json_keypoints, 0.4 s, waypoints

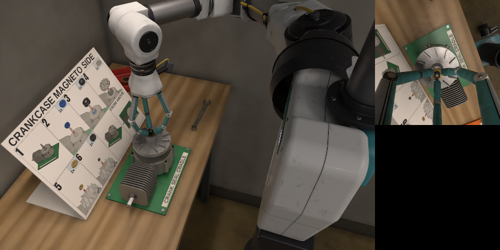R 382 -213 164, 0 0 -100, -59 81 0, 17, tips 0 -15 200, 13 7 200, -13 7 200. Base. Camera 81 346 815, 23 -67 -71, -94 -33 0
{"arm": {"points": [382.4, -213.3, 284.2, 392.8, -228.1, 164.2, 371.0, -198.1, 164.3], "thumb": [0.0, -15.2, 199.8], "index": [12.9, 7.1, 199.8], "middle": [-13.2, 7.1, 199.5]}, "base": [0.0, 0.0, 0.000]}

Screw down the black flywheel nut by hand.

{"arm": {"points": [382.9, -212.6, 283.8, 400.5, -210.6, 163.7, 363.9, -215.3, 164.0], "thumb": [0.0, -15.0, 199.8], "index": [13.0, 6.9, 199.9], "middle": [-13.1, 6.9, 199.6]}, "base": [-0.1, 0.1, 0.000]}
